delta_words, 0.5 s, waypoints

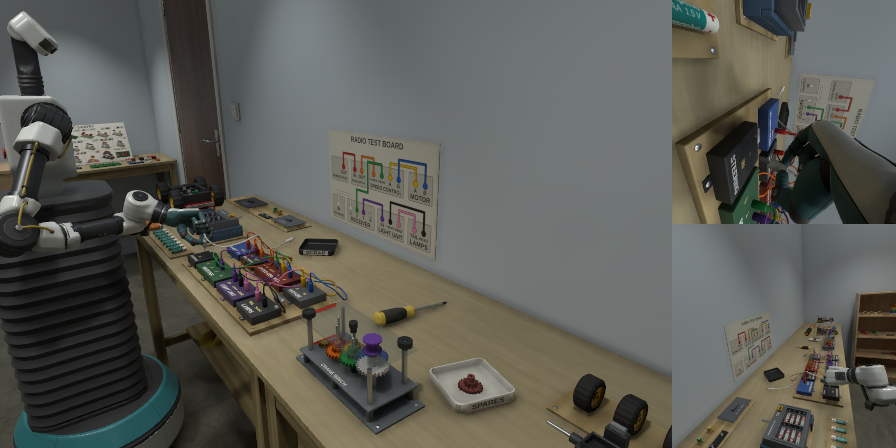R -398 453 1256, 66 58 -47, 62 -7 78, 0, tips 18 35 107, 18 56 109, 6 46 62, -10 44 55, -22 42 50. Base. Camera 533, -1 31 95, 100 3 0

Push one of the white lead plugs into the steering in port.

R right 2 away 2 close 1t501513493i503487492m500500500r500500500l501500500 B500500500
